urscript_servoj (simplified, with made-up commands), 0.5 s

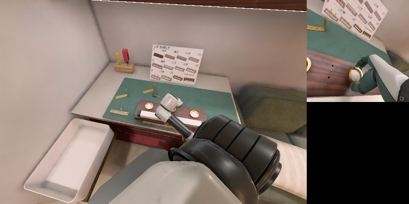R joints -14 24 117 -12 -94 77, 315 -418 77, -1 1 -100, 33 -94 -1, 51, tips 16 14 125, 24 79 125, 6 80 125, -10 42 56, -22 42 51. Torso joints 416. Base. Head -38 52. Camera 52 -51 711, 48 -38 -79, -61 -79 0
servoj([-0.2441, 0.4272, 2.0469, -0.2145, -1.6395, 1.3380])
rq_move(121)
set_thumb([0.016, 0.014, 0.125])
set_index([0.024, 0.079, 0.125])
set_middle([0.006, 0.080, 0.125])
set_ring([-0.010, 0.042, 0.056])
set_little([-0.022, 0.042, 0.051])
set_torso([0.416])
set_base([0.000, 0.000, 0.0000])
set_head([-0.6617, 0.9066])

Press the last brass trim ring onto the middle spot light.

servoj([-0.2446, 0.4114, 2.0186, -0.2251, -1.6132, 1.3358])
rq_move(160)
set_thumb([0.016, 0.026, 0.123])
set_index([0.023, 0.073, 0.125])
set_middle([0.006, 0.074, 0.124])
set_ring([-0.011, 0.041, 0.057])
set_base([0.000, 0.000, 0.0001])
set_head([-0.6601, 0.9069])
